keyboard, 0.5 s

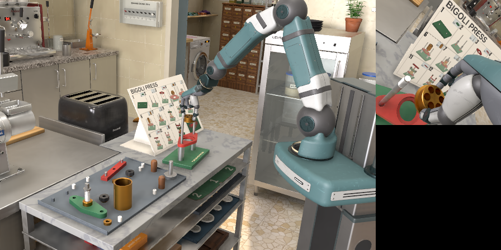R 31 482 1500, 0 100 0, -70 0 71, 28, tips 16 17 125, 14 75 125, 6 45 62. Base. Camera 670, 2 33 94, 100 -6 0

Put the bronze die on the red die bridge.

> f65 x15
